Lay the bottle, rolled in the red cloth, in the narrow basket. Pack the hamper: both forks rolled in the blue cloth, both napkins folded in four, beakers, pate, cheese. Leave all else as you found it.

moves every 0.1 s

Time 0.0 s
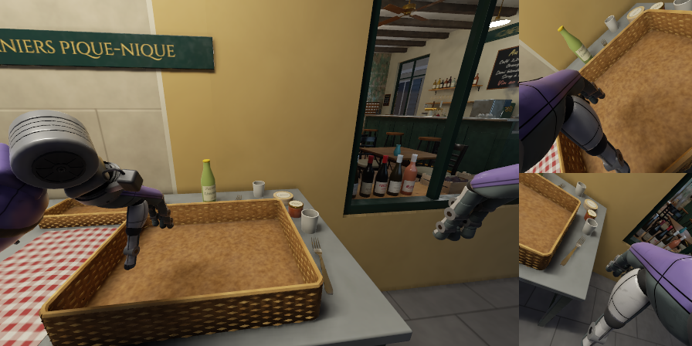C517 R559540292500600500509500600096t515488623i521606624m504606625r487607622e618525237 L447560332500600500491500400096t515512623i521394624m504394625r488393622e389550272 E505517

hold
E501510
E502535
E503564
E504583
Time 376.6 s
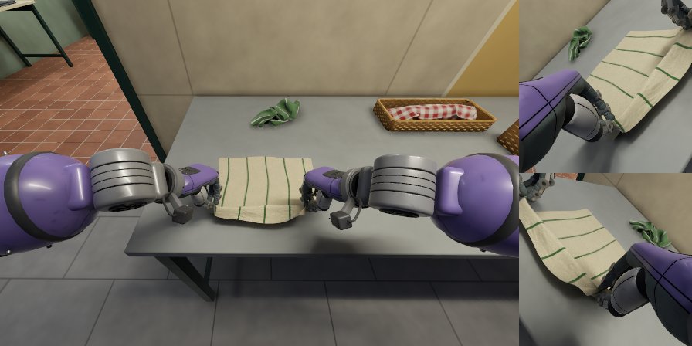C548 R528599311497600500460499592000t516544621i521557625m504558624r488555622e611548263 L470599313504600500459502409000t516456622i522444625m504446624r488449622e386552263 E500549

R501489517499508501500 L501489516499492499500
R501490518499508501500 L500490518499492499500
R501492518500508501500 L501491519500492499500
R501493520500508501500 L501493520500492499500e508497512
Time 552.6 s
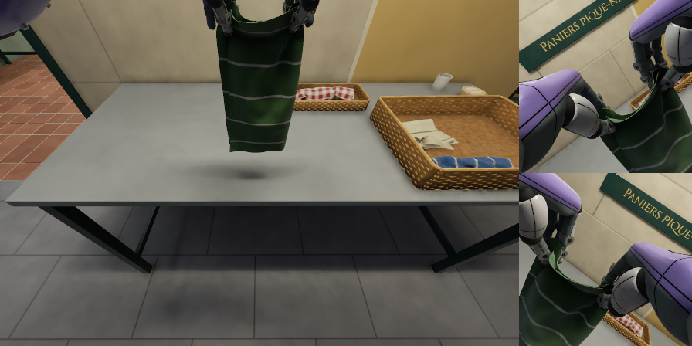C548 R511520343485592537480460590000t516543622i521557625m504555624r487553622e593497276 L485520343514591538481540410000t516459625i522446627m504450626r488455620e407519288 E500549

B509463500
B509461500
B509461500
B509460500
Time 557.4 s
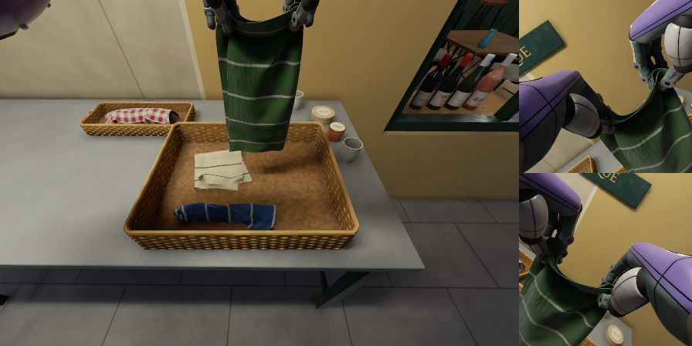C548 R511520343485592537480460590000t516543622i521557625m504555624r487553622e593497276 L485520343514591538481540410000t516459625i522446627m504450626r488455620e407519288 E500549

B503486500
B503487500
B503488500
B503489500
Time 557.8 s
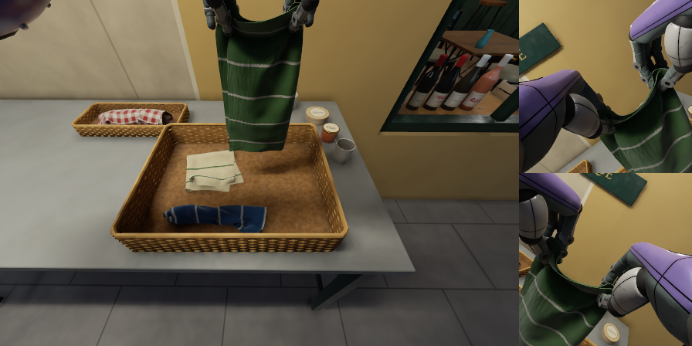C548 R511520343485592537480460590000t516543622i521557625m504555624r487553622e594497276 L486520343514591538481540410000t516459625i522446627m504450626r488455620e407519288 E500549

L500500500 B502490500
B502492500
B502493500
B501495500
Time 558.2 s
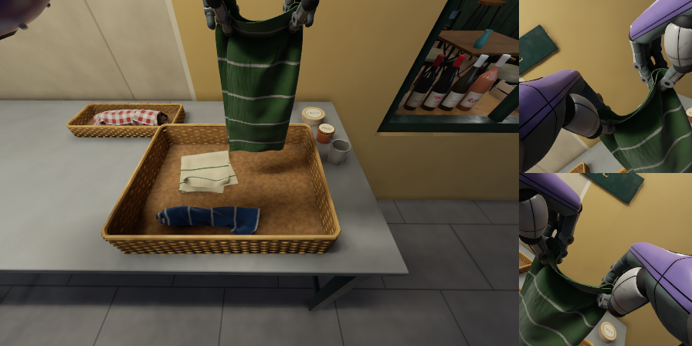C548 R511520343485592537480460590000t516543622i521557625m504555624r487553622e594497276 L485520343514591538481540410000t516459625i522446627m504450626r488455620e407519288 E500549

B501496500
hold
hold
hold
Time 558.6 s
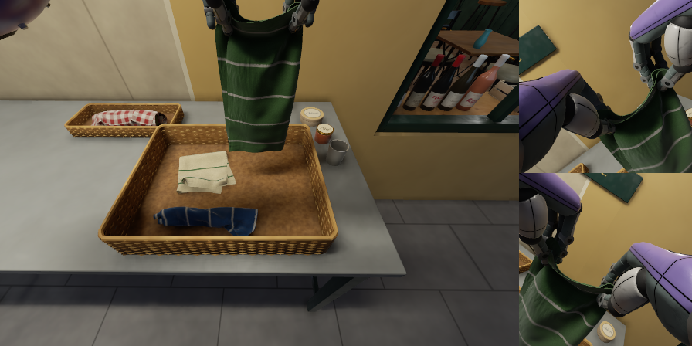C548 R511520343485592537480460590000t516543622i521557625m504555624r487553622e593497276 L485520343514592538481540410000t516459625i522446627m504450626r488455620e407519287 E500549

hold
hold
hold
R503508494 L503508494
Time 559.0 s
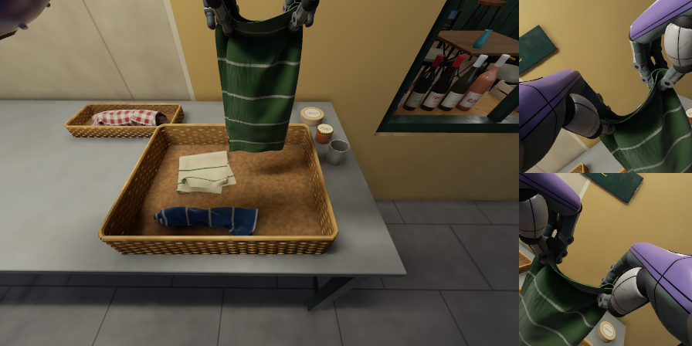C548 R511520343485592537480460590000t516543622i521557625m504555624r487553622e594497276 L485520343514591538481540410000t516459625i522446627m504450626r488455620e407519288 E500549

R506516488 L506516488
R509519485 L507519486
R509519485500501500500 L507519486500501500500
R508519486 L507518487
